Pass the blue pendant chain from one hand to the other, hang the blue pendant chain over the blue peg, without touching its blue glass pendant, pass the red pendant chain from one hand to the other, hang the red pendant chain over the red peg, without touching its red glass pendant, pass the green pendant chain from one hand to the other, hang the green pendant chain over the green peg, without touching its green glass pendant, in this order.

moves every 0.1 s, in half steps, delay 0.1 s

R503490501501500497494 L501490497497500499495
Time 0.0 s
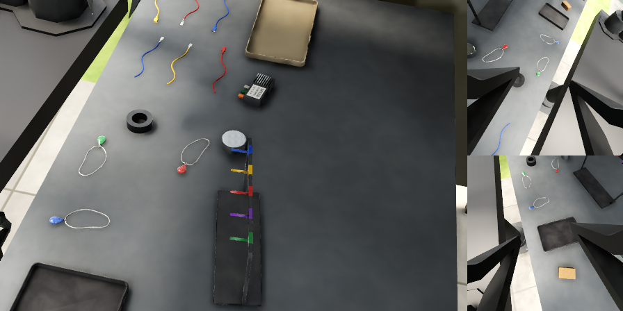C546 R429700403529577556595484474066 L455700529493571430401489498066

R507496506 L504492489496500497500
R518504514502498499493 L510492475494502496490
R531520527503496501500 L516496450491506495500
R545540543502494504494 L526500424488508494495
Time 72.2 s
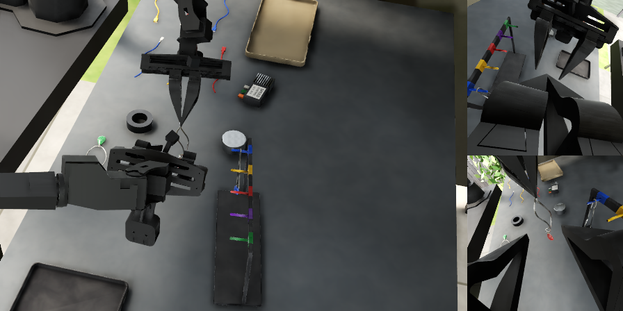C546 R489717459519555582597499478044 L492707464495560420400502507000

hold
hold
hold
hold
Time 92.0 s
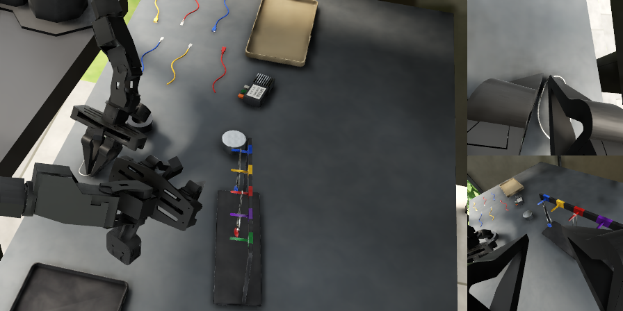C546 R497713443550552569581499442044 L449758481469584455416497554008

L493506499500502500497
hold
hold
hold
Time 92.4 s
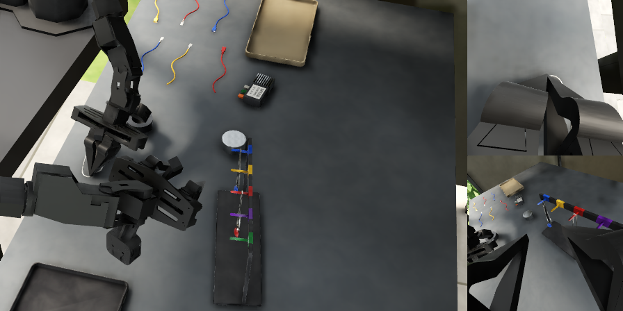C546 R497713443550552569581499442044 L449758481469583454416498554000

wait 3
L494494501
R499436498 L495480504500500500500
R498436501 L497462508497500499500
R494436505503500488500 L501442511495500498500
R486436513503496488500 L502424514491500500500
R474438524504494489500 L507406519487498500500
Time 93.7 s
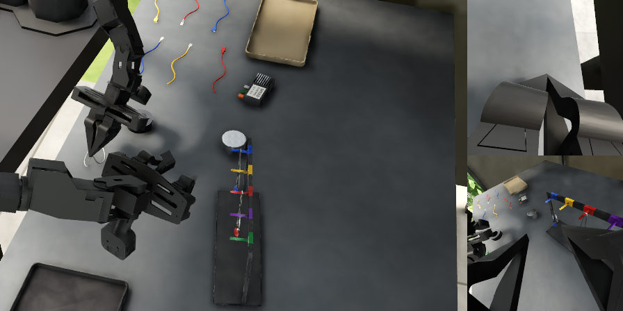C546 R493714446548552571584498445044 L449749487467582452415496553000

R415448569503480492500 L514380544476492505500
R414450570503478492500 L521380534473492504500
R420450565505480491500 L530380517473492504500
R428450559505482491500 L539378495472492502500
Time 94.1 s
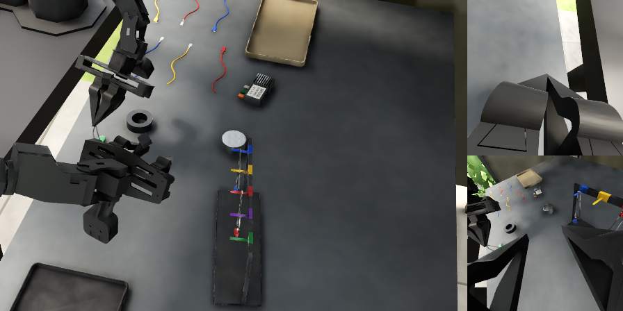C546 R481715456540553575589498454044 L450735494466576444413497550000

R443448547505486491500 L552384469475492503500
R454448538505490491500 L565388440477492502500
R467448524 L575398420479492503500
R479448517504496489500 L578422412482492504500
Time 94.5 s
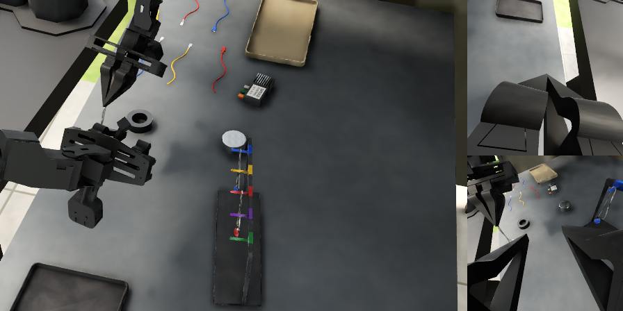C546 R472715464533553578592499462044 L457722492466568436411499546000

L576438413486494504500
R494446505 L569440421486494502500
L557444433487496502500
L547448445
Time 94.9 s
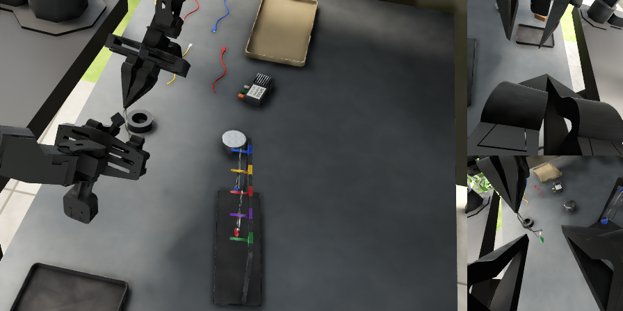C546 R470715466532553579593498463044 L468712479467563430410500543000

L534458460491498500500
L523466474
hold
L509478491
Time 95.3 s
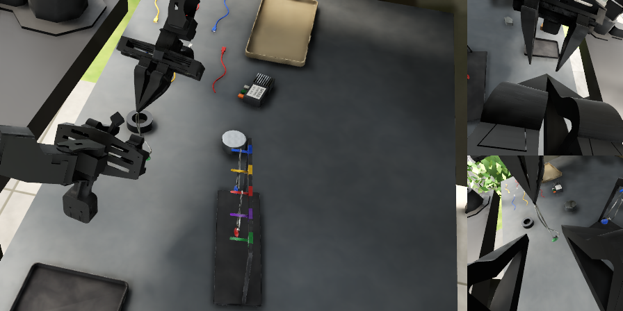C546 R469715466532553579593498463044 L473708472467560427409501542000

hold
hold
hold
hold
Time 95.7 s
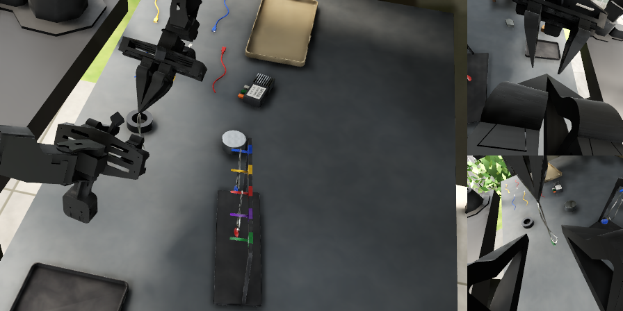C546 R469715466532553579593498463044 L474707471467560427409501542000

hold
hold
hold
hold
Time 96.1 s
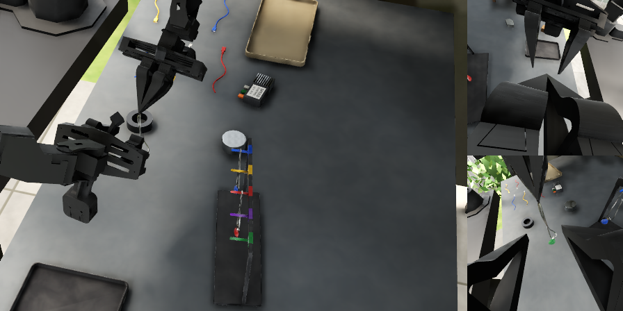C546 R469715466532553579593498463044 L474707471467560427409501542000

hold
hold
hold
hold
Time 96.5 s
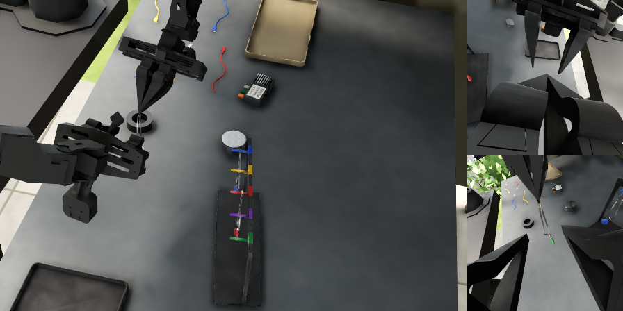C546 R469715466532553579593498463044 L474707471467560427409501542000

hold
hold
hold
hold
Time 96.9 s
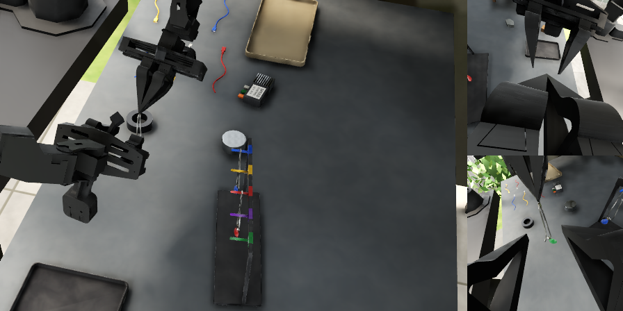C546 R469715466532553579593498463044 L474707471467560427409501542000

hold
hold
hold
hold
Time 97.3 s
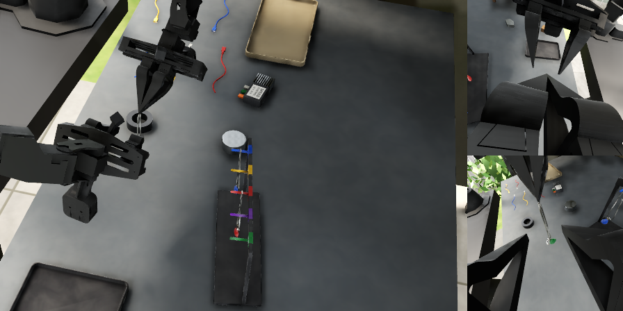C546 R469715466532553579593498463044 L474707471467560427409501542000

hold
hold
hold
hold
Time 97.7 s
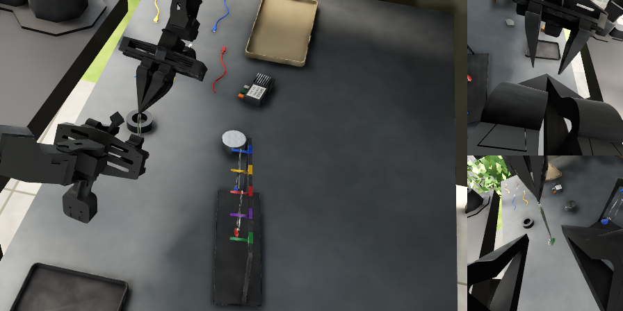C546 R469715466532553579593498463044 L474707471467560427409501542000

hold
hold
hold
hold
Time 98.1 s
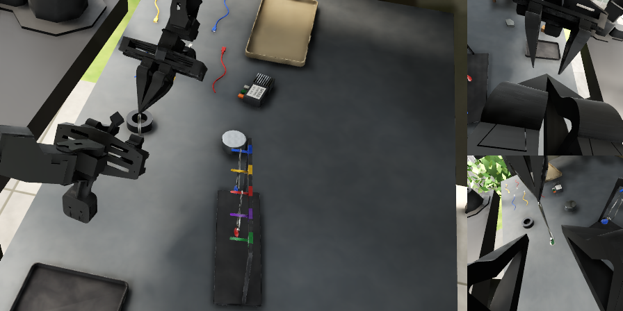C546 R469715466532553579593498463044 L474707471467560427409501542000

hold
hold
hold
hold
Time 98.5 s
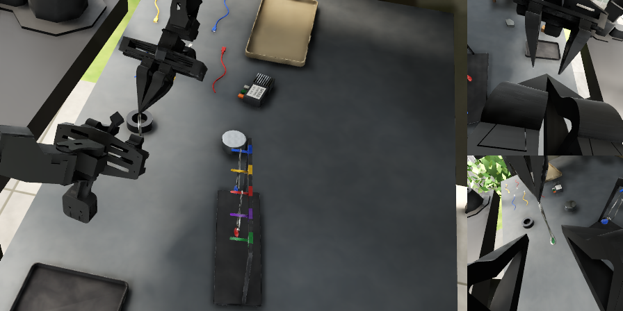C546 R469715466532553579593498463044 L474707471467560427409501542000

R506456508503500492490
R513464518504500494480
R523472535
R532486549503500496500
